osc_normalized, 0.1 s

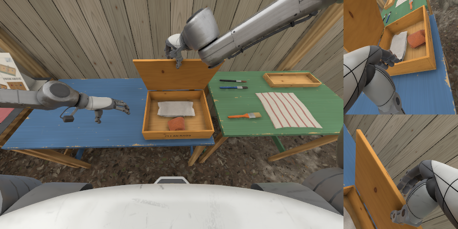R 634 -6 389, 29 0 -96, 82 52 25, 47, tips 13 19 134, 25 82 135, 6 82 135, -11 82 132. L 446 295 197, 1 0 -100, -48 88 -1, 104, tips 8 20 127, 25 -123 129, 7 -123 129, -12 -123 125. Base. Head 0 55. Camera 126 3 685, 57 0 -82, 0 -100 0

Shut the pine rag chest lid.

[-0.106, -0.002, -0.063, 0.001, -0.058, -0.004, 0.05, 0.003, -0.009, 0.000, 0.000, 0.000, 0.000, 0.000, 0.011, 0.000, 0.000, 0.008, 0.000, -0.013, 0.061, -0.003, -0.010, 0.010, 0.049, -1.00, 0.000, 0.000, 0.000, 0.000, 0.000, 0.000, 0.000, 0.000, 0.000, 0.000, 0.000, 0.000, 0.000, 0.000, 0.000, 0.000, 0.000]
